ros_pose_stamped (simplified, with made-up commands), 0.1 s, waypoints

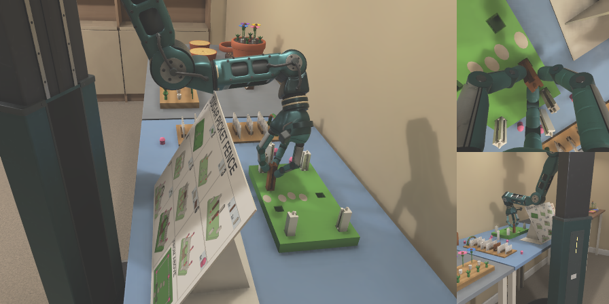R 413 117 92, -24 -12 -96, -82 56 13, 19, tips 0 -19 152, 14 8 152, -16 9 152. Base. Camera 504 -611 559, -24 83 -51, 95 30 5
pose: {position: {x: 0.4134, y: 0.1172, z: 0.0916}, orientation: {x: 0.470, y: -0.872, z: -0.004, w: 0.133}}
gripper: {position: 0.0193}
thumb: {thumb_x: 0.0000, thumb_y: -0.0189, thumb_z: 0.1523}
index: {index_x: 0.0141, index_y: 0.0082, index_z: 0.1517}
middle: {middle_x: -0.0161, middle_y: 0.0093, middle_z: 0.1523}
base: {forward: 0.0000, left: 0.0000, turn_left: 0.000}

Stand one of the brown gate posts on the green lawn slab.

pose: {position: {x: 0.4134, y: 0.1172, z: 0.1116}, orientation: {x: 0.470, y: -0.872, z: -0.004, w: 0.134}}
gripper: {position: 0.0437}
thumb: {thumb_x: 0.0000, thumb_y: -0.0316, thumb_z: 0.1523}
index: {index_x: 0.0269, index_y: 0.0154, index_z: 0.1527}
middle: {middle_x: -0.0273, middle_y: 0.0160, middle_z: 0.1524}
base: {forward: -0.0002, left: 0.0000, turn_left: -0.001}
